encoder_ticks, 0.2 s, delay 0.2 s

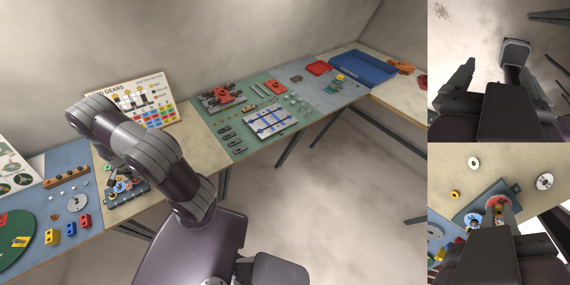R joints 13 30 38 91 0 21 56, 422 -272 86, 0 0 -100, -94 -35 0, 22. L joints 18 17 5 126 0 32 -18, 357 284 237, 0 0 -100, 0 -100 0, 94. Torso joints 820. Base. Head -72 54. Camera -36 -69 826, 18 -55 -81, -95 -30 0
2196,2388,2479,3082,2047,2289,2691,22,2250,2239,2103,3482,2048,2417,1845,94,820,0,0,2048,1225,2667

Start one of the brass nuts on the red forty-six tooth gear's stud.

2195,2392,2479,3080,2046,2290,3330,0,2250,2239,2102,3481,2048,2418,1846,94,820,0,0,2048,1225,2667
